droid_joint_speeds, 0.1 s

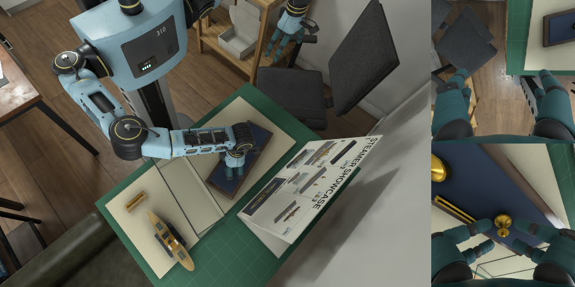R joints 87 8 -103 67 93 -83 93, 511 -24 860, -6 -9 -99, 83 -56 0, 29, tips 18 -22 109, 19 22 109, -19 22 109, -19 -21 109. L joints 148 81 -126 115 107 -106 124, 378 366 1084, 0 0 -100, 0 -100 0, 112, tips 19 66 131, 19 -66 131, -19 -66 131, -19 66 131. Torso joints 678. Base. Camera 702 -278 1687, -32 30 -90, 69 72 0

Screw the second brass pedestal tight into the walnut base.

[0.00, 0.01, 0.02, 0.04, -0.19, 0.07, -2.09, 0.74, 0.000, 0.000, 0.000, 0.000, 0.000, 0.000, 0.000, 0.000, 0.000, 0.000, 0.000, 0.000, 0.00, 0.00, 0.00, -0.01, 0.01, -0.01, 0.00, 0.00, 0.000, 0.000, 0.000, 0.000, 0.000, 0.000, 0.000, 0.000, 0.000, 0.000, 0.000, 0.000, -0.004, 0.000, 0.000, 0.00]
